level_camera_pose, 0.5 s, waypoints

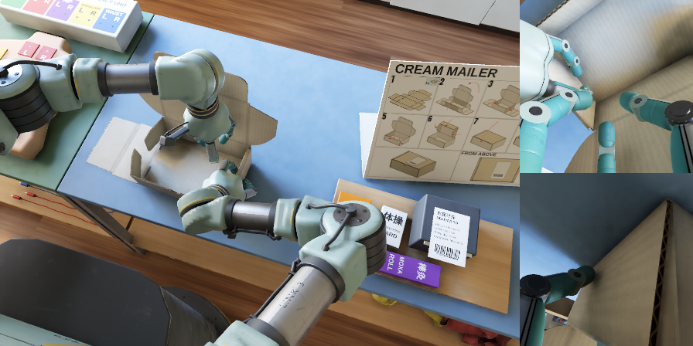R -50 887 370, 21 78 59, -94 -1 34, 26, tips 0 -21 147, 18 11 147, -18 10 147. L -96 787 411, 3 100 -2, -92 3 38, 32, tips 0 24 147, 21 -12 147, -21 -12 147. Base. Camera 921, 1 92 40, 100 -1 0
R487722343521578559406499534026t500500500i500500500m500500500 L476697353503600498408503538032t500500500i500500500m500500500 B500500500

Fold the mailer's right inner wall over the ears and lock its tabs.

R488722342521578559406499535011t500503499i491494500m508495500 L488703352500600500406500535033t500499499 B500500499
